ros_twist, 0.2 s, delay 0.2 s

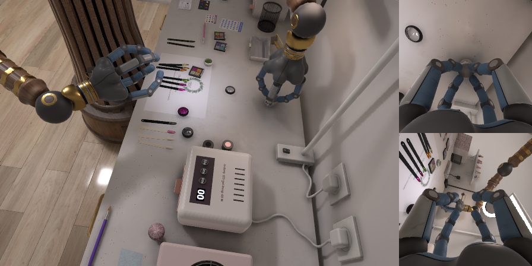R 614 -95 921, 0 100 0, 48 0 88, 50, tips 0 -35 179, 35 0 179, 0 35 179, -35 0 179. L 850 232 796, 0 0 -100, -35 93 0, 26, tips 0 23 176, 24 0 177, -1 -22 177, -25 1 177. Camera 1131 -360 1442, -40 38 -84, 61 79 7

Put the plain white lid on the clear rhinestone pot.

right_twist: {linear: {x: 0.000, y: -0.001, z: 0.000}, angular: {x: 0.00, y: 0.00, z: 0.00}}
right_gripper: {position: 0.049}
right_thumb: {thumb_x: 0.000, thumb_y: 0.000, thumb_z: 0.000}
right_index: {index_x: 0.000, index_y: 0.000, index_z: 0.000}
right_middle: {middle_x: 0.000, middle_y: 0.000, middle_z: 0.000}
right_ring: {ring_x: 0.000, ring_y: 0.000, ring_z: 0.000}
left_twist: {linear: {x: -0.004, y: 0.000, z: -0.001}, angular: {x: 0.01, y: 0.00, z: -1.85}}
left_gripper: {position: 0.011}
left_thumb: {thumb_x: 0.000, thumb_y: 0.000, thumb_z: 0.000}
left_index: {index_x: 0.000, index_y: 0.000, index_z: 0.000}
left_middle: {middle_x: 0.000, middle_y: 0.000, middle_z: 0.000}
left_ring: {ring_x: 0.000, ring_y: 0.000, ring_z: 0.000}
